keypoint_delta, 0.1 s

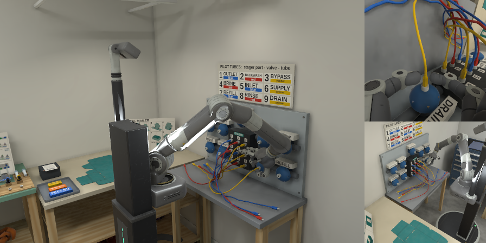R 389 659 1546, -32 73 60, -42 -68 61, 15, tips 0 -20 157, 30 124 157, 0 18 160, -30 125 157. Base. Camera 810, -1 23 97, 100 4 0

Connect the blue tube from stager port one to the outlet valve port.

R491491479513505499518513496t500500500i500500500m500500500r500500500 B500500500
